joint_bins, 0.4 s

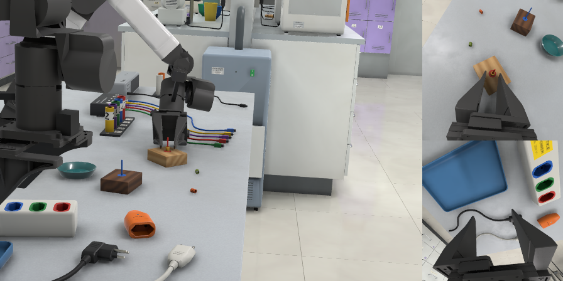R joints 1 25 75 80 90 -3, 398 -297 115, -1 1 -100, -6 100 1, 75. L joints -24 33 103 55 43 75, 431 299 39, 19 -72 -67, -97 -25 -1, 26. Camera 863 -1088 417, -23 94 -25, 97 25 5

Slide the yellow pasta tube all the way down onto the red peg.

128 128 128 128 128 128 255 127 128 121 141 129 124 88
